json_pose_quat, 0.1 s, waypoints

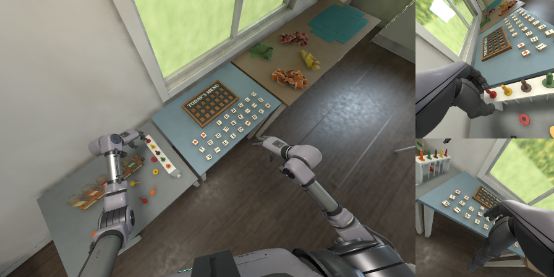R 350 -330 1092, 0 0 -100, 91 42 0, 96, tips 15 -12 123, 26 105 124, 5 106 125, -16 106 122, -40 102 103. L 565 320 1016, 0 -1 -100, -77 63 0, 36, tips 15 -21 124, 23 -71 126, 5 -71 126, -11 -40 66, -27 -38 59. Base. Camera 215 -11 1789, 36 -7 -93, -20 -98 0
{"right": {"position": [0.350, -0.330, 1.092], "rotation": [0.001, 0.538, 0.843, -0.001], "gripper": 0.096, "thumb": [0.015, -0.012, 0.123], "index": [0.026, 0.105, 0.124], "middle": [0.005, 0.106, 0.125], "ring": [-0.016, 0.106, 0.122], "little": [-0.040, 0.102, 0.103]}, "left": {"position": [0.565, 0.320, 1.016], "rotation": [0.002, 0.428, -0.904, 0.003], "gripper": 0.036, "thumb": [0.015, -0.021, 0.124], "index": [0.023, -0.071, 0.126], "middle": [0.005, -0.071, 0.126], "ring": [-0.011, -0.040, 0.066], "little": [-0.027, -0.038, 0.059]}, "base": [0.000, 0.000, 0.000]}

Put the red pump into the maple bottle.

{"right": {"rotation": [0.000, 0.537, 0.844, 0.001]}, "left": {"position": [0.603, 0.304, 1.006], "rotation": [0.001, 0.476, -0.879, 0.000], "gripper": 0.031, "thumb": [0.015, -0.022, 0.124], "index": [0.023, -0.070, 0.126], "middle": [0.005, -0.070, 0.126]}}
